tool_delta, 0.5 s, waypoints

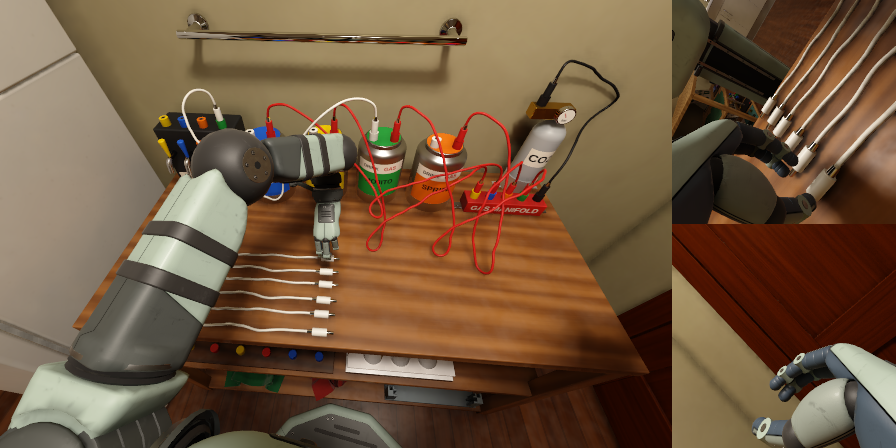R 643 284 226, 36 -15 92, 92 -9 -38, 26, tips 12 20 104, 20 59 105, 5 58 105, -8 34 55. L -23 530 374, 10 100 0, 6 -1 100, 27, tips 13 -20 104, 20 -59 105, 5 -59 106, -8 -34 55. Base. Head 13 50. Camera 583, 0 77 64, 100 0 0

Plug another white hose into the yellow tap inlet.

R500500500500500500499t500500500i500500500r500500500 L504499540500504499501t499501500i500500500m500499499r500500500 B500500500 E499500
